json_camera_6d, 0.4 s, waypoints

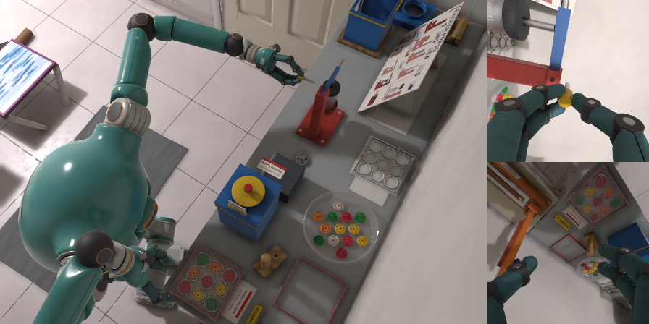R -181 272 1048, 44 45 78, -27 -76 59, 70, tips 0 -44 146, 12 43 146, -12 43 146. L 172 -271 1412, 86 46 -23, 7 -54 -84, 5, tips 0 11 144, 12 -11 146, -12 -10 146. Base. Camera 1440, -2 -44 -90
{"right": {"position": [-0.181, 0.272, 1.048], "rotation": [-0.856, 0.468, 0.218, -0.266, -0.761, 0.591], "gripper": 0.070, "thumb": [0.000, -0.044, 0.146], "index": [0.012, 0.043, 0.146], "middle": [-0.012, 0.043, 0.146]}, "left": {"position": [0.172, -0.271, 1.412], "rotation": [0.512, -0.701, 0.497, 0.070, -0.543, -0.837], "gripper": 0.005, "thumb": [0.000, 0.011, 0.144], "index": [0.012, -0.011, 0.146], "middle": [-0.012, -0.010, 0.146]}, "base": [0.000, 0.000, 0.000]}

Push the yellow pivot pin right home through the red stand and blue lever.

{"right": {"position": [-0.181, 0.272, 1.048], "rotation": [-0.856, 0.468, 0.219, -0.266, -0.761, 0.591], "gripper": 0.070, "thumb": [0.000, -0.044, 0.146], "index": [0.012, 0.042, 0.147], "middle": [-0.012, 0.042, 0.147]}, "left": {"position": [0.180, -0.256, 1.435], "rotation": [0.454, -0.472, 0.756, 0.245, -0.750, -0.615], "gripper": 0.000, "thumb": [0.000, -0.014, 0.130], "index": [0.012, 0.011, 0.135], "middle": [-0.012, 0.013, 0.134]}, "base": [0.000, 0.000, 0.000]}
